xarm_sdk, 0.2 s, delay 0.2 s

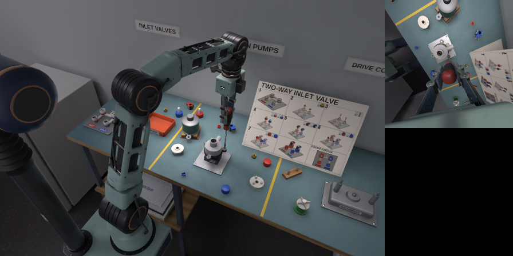R 491 -138 248, 0 0 -100, 98 -18 0, 31. Base. Camera -224 -368 868, 65 35 -68, 45 -89 -2
arm.set_servo_cartesian([491.1, -138.1, 248.1, 179.9, -0.2, 79.9])
arm.set_gripper_position(188)
base.move(0.0, 0.0, 0.0)

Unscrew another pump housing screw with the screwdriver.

arm.set_servo_cartesian([492.2, -140.0, 248.4, 179.5, -0.3, 28.2])
arm.set_gripper_position(0)
base.move(-0.1, -0.1, 0.0)
